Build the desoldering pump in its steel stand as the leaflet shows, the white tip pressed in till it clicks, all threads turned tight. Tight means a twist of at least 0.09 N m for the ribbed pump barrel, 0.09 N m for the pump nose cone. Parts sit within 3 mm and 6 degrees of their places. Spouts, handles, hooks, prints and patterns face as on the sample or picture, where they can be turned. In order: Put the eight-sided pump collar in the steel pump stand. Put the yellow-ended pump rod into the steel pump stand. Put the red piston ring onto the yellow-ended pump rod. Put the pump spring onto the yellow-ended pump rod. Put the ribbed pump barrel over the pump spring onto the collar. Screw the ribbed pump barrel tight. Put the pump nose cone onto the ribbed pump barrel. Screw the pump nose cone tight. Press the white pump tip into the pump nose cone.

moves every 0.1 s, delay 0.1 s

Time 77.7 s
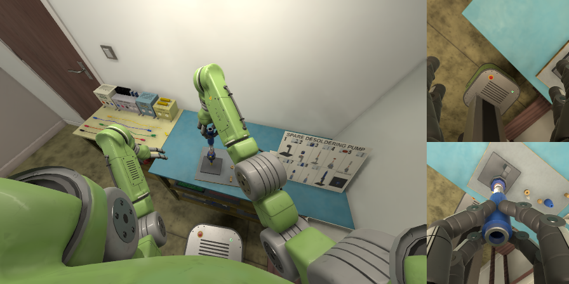C555 R497621350500600500591500542002t519491646i518509646m482510645r482490646e528582283 L424652329505598517588487546126t518574647i518426647m482426647r482574647e451621255

R502506499500500501500t499506497i501491496m501491496r501510496
R501508499i501490496m501490496r501511496
R501511499t499507497i501489495m501489495r501511495
R501514498i501489495m501489495r501511495
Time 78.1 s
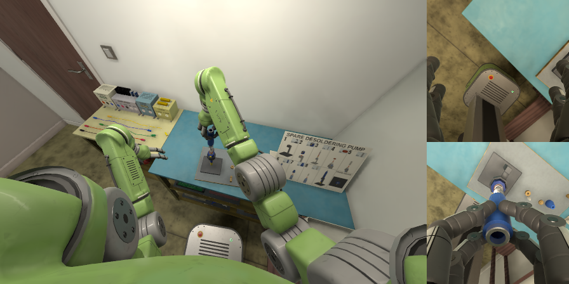C555 R497624350499600500591501542002t518491645i518509646m482510645r482490645e528584283 L424652329505598517588487546126t518574647i518426647m482426647r482574647e451621255

R501521498i501489495m501489495r501511495
R501526498i501490496m501490496r501511496e501514497
R501527498
R501524498
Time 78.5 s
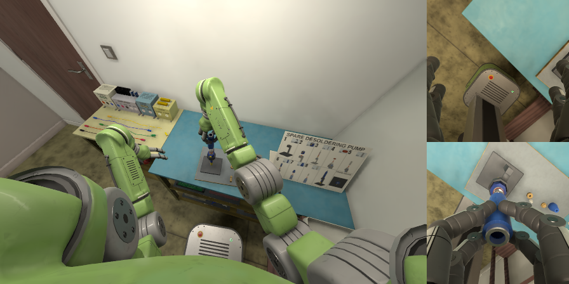C555 R497633350499600499591501542001t518491645i518508645m482510645r482490645e529590282 L424652329505598517588487546126t518574647i518426647m482426647r482574647e451621255

R501519499
R501514499
R501510498
R501508498
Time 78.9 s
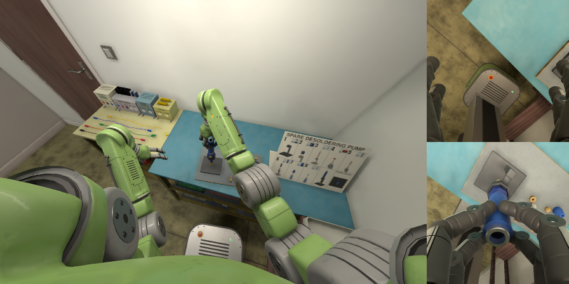C555 R497642350499600499591501542002t518491645i518509646m482510645r482491646e529595281 L424652329505598517588487546126t518574647i518426647m482426647r482574647e451621255

R501505498
hold
hold
R501500499500508500500
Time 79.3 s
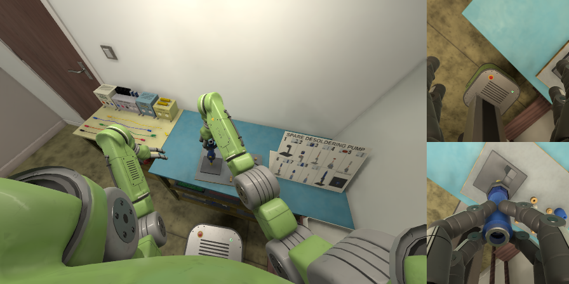C555 R497645350499600500591501542002t518491645i518509646m482510645r482491646e529597281 L424652329505598517588487546126t518574647i518426647m482426647r482574647e451621255

R500501499500518499500
R500500499500532499500
R501501499500545500500
R501501499500551500500
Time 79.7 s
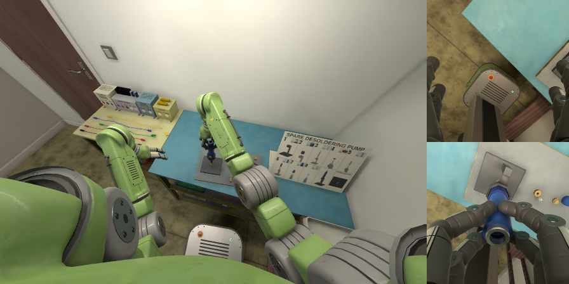C555 R497645350500600500599500516002t518491645i518509646m482510645r482491646e529598282 L424652329505598517588487546126t518574647i518426647m482426647r482574647e451621255

R501500498500552500500
R501500498500552500500
R501500499500552500500
R501500499500551500500
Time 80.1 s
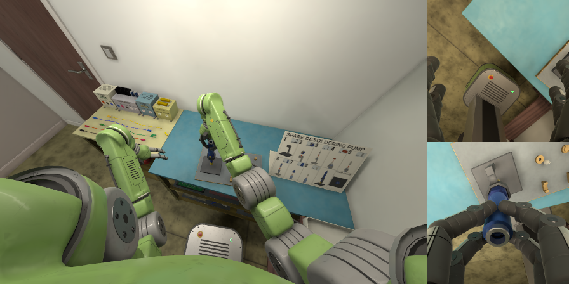C555 R497645350499600500581500442001t518491645i518509646m482510645r482491646e528603282 L424652330505598517588487546126t518574647i518426647m482426647r482574647e451621255

R501500499500551500500e499505503
R500500499500552500500e499500502
R501500498500552500500e500499501
R501500498500552500500e500500501
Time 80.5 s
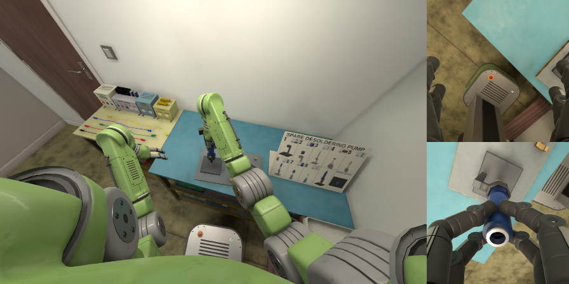C555 R497645350499600500516500401001t518491645i518509646m482510645r482491646e528605283 L424652329505598517588487546126t518574647i518426647m482426647r482574647e451621255

R501500499500552500500e500500502
R501500499500552500500e499500502
R501500499500552500500e500500501
R500500499500552500500
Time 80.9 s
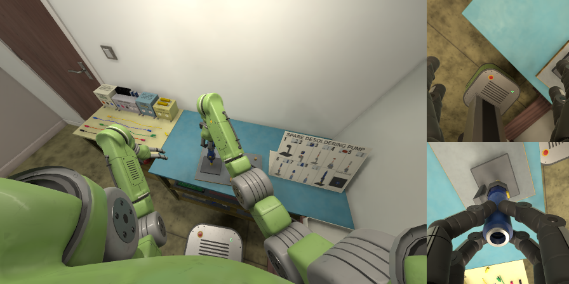C555 R497645350500600500442500419001t518491645i518509646m482510645r482491646e528605283 L424652330505598517588487546126t518574647i518426647m482426647r482574647e451621255

R500500498500551500500e500499501 Le500501500
R501500499500551500500e501497501
R501500499500552501500e501500502
R501499499500552501500t500506498i501490496m501490496r501511495e500501502
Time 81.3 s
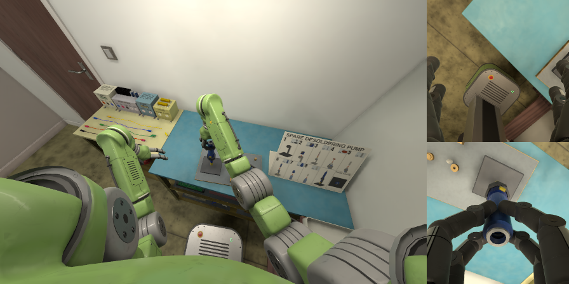C555 R497646350500600500401500483001t518491645i518509646m482510645r482491646e528606283 L424652329505598517588487546126t518574647i518426647m482426647r482574647e451622255

R501499499500552500500e500500501
R501500499500552500500e500501502
R501500498500552500500t499505498i501491496m501491497r501509496e500501501
R501499498500552500500t499504498i501493497m501493497r501508496e500500501
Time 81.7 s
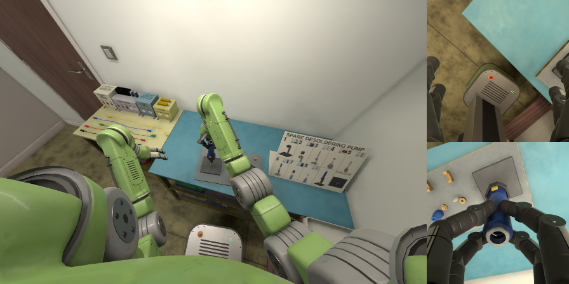C555 R497646350500600500419500558001t519491646i518509646m482510645r482491646e528606283 L424652329505598517588487546126t518574647i518426647m482426647r482574647e451622255

R500499499500551500500t499503499i501494498m501494498r501506497e500500501
R501499499500552500500t499502499i501495498m501495498r501505498e500501501
R501500499500552500500i501497499m501497499r501504499
R501500499500552500500t500501500i500499500m500499500r500502500
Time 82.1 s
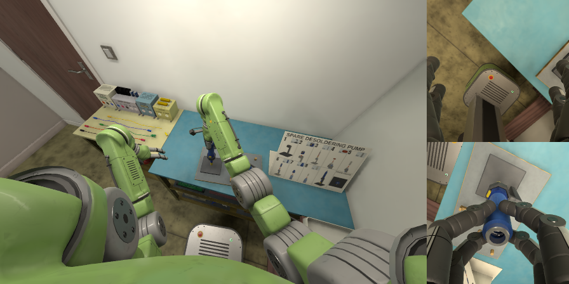C555 R497645350500600499483501599002t519491646i518509646m482510645r482490646e528605283 L424652329505598517588487546126t518574647i518426647m482426647r482574647e451622255

R501500499500548500500t500500499i500501500m500501500r500500499
R501501498501530500500t500499500m500501500r500499500
R501503498t500498500i500502500m500502500r500498500
R500503498500501500500t500497500i500502500m500502500r500498500
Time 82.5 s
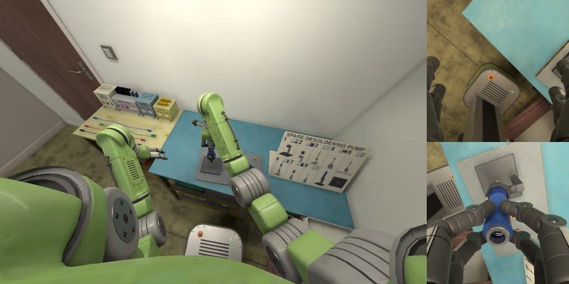C555 R497645350500600500546500589004t519490646i518510646m482511646r482489646e527609284 L424652329505598517588487546126t518574647i518426647m482426647r482574647e451622255

Rt500493500i500507500m500506500r500494500
Rt500491500i500510500m500509500r500491500
R501499499t500493501i500511500m500510501r500490501
Rt500497501i500506501m500506501r500495501
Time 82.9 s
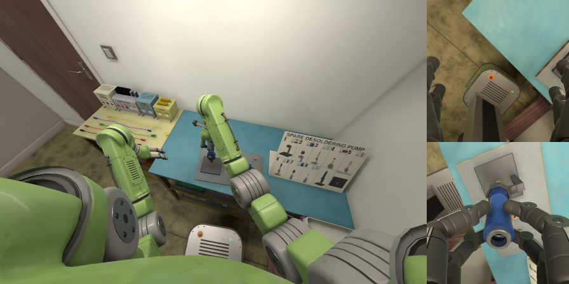C555 R497646350500600500547500588017t519483646i518516646m482516646r482484646e527610284 L424652329505598517588487546126t518574647i518426647m482426647r482574647e451622255

R501498499500496500500i500501501m500501501r500499501
R501495499500489500500
R501494499500477500500m500498500
R501497498500461500500
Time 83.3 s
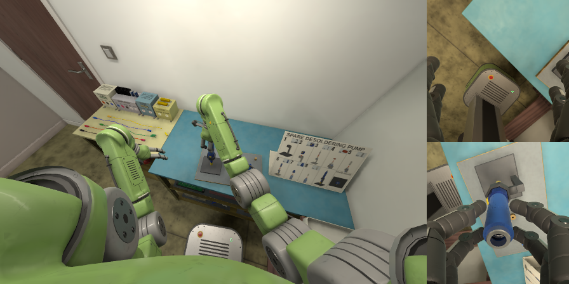C555 R497645350500600500540500591025t519480647i518521647m482521647r482479647e527609284 L424652329505598517588487546126t518574647i518426647m482426647r482574647e451622255

R501499498500450500500
R501499499500446500500
R501499499500446500500
R501499499500446501500
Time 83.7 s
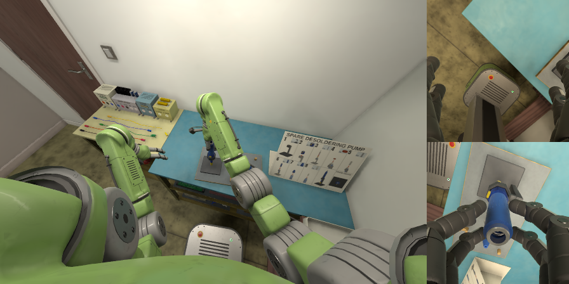C555 R497645350500600500473500596024t519480647i518520647m482520647r482480647e528605283 L424652329505598517588487546126t518574647i518426647m482426647r482574647e451622255

R501499499500446501500
R501499499500446500500
R501499499500446500500
R501499498500446500500
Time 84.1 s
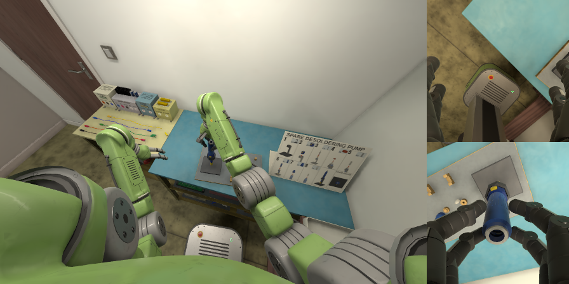C555 R497645350500600500411500546024t519480647i518520647m482520647r482480647e528602282 L424652329505598517588487546126t518574647i518426647m482426647r482574647e451622255

R501499498500446500500
R501500499500446500500
R501500499500446500500
R501499499500446500500
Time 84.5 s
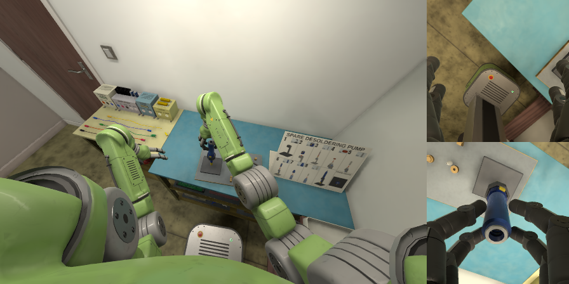C555 R497645350500600500406500466024t519480647i518520647m482520647r482480647e529598282 L424652329505598517588487546126t518574647i518426647m482426647r482574647e451622255

R501499498500446500500
R501499498500446501500
R501499499500446500500e501496499
R501499499501446500500
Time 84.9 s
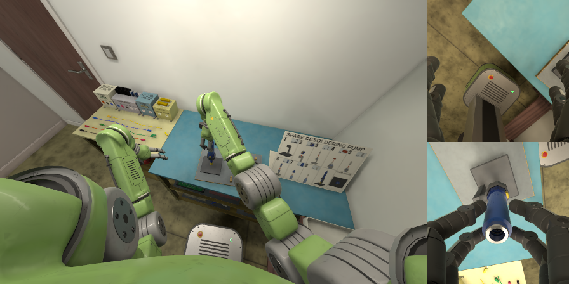C555 R497645350500600499461500408024t519480647i518520647m482520647r482480647e529594281 L424652329505598517588487546126t518574647i518426647m482426647r482574647e451622255

R501499499500446500500e500500500
R501500498500446500500
R501499499500446500500e500500500
R501499499500446500500e500503501 Le500499501
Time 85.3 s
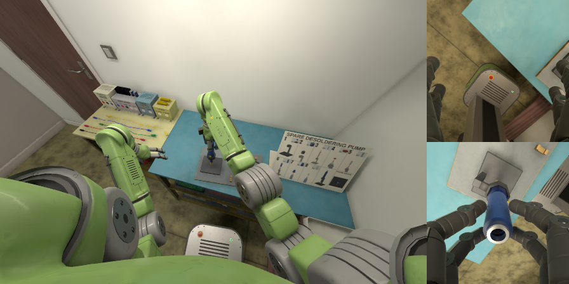C555 R497644350500600500540500409024t519480647i518520647m482520647r482480647e529592281 L424651329505598517588487546126t518574647i518426647m482426647r482574647e451621255

R501499499500446500500
R501499499500445501500
R501499498500445501500
R501499498500446500500
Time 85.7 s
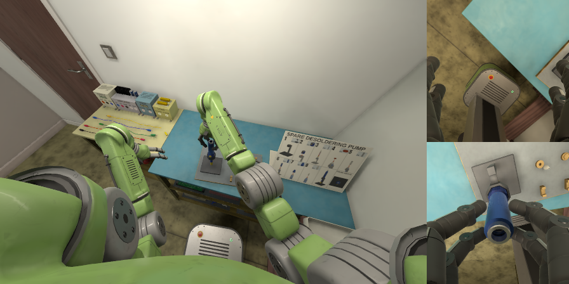C555 R497644350500600500595500467024t519480647i518520647m482520647r482480647e529591280 L424651329505598517588487546126t518574647i518426647m482426647r482574647e451621255

R501500499500447500500t500505500i500494500m500495500r500506500
R500499499500446500500
R501499499500456500500t500505500i500494500m500495500
R501499499500478500500t500505500i500494500m500495500r500506500
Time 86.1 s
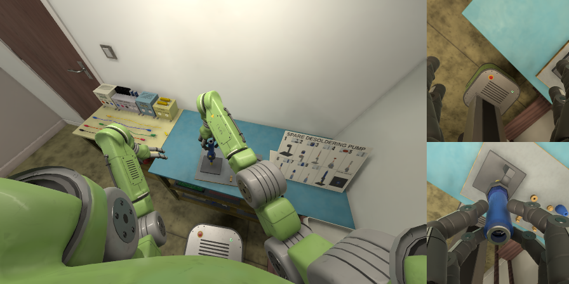C555 R497644350500600500588500547017t519484647i518517647m482517647r482483647e529587280 L424651329505598517588487546126t518574647i518426647m482426647r482574647e451621255

R501499499500494501500t500502500i500498500m500498500r500502500
Rt500504499i500493498m500494498r500507498
Rt500507497i500489495m500489496r500511495
Rt500505498i500492497m500493497r500508497
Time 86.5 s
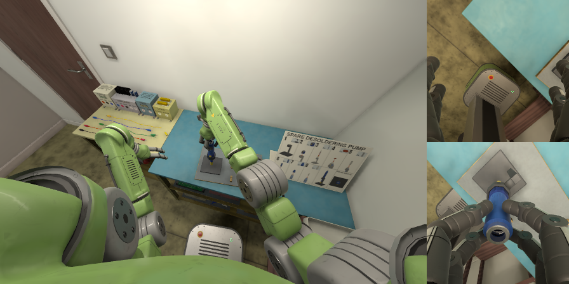C555 R497644350500600500577500564009t519488647i518512647m482514647r482487647e529586280 L424651329505598517588487546126t518574647i518426647m482426647r482574647e451621255

Rt500504498i500493497m500494498r500507497
R501500498501504500500i500493497m500494497r500507497e499504500
R501500498501511500500r500508497
R501500499500523500500t499504499i500492497
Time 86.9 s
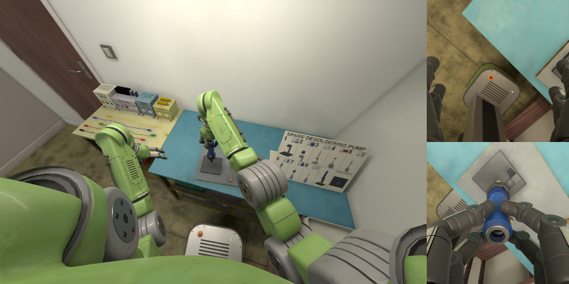C555 R497644350500600500579500562003t519490645i518510646m482510645r482490646e529586280 L424650329505598517588487546126t518574647i518426647m482426647r482574647e451621255

R501500499500538500500t499505498i500491496m500492497r500509496
R501500499500549500500t500506498i500490496r500510496
R501499499500552500500t500507497i500489495m500490496r500511495
R501499499500552500500
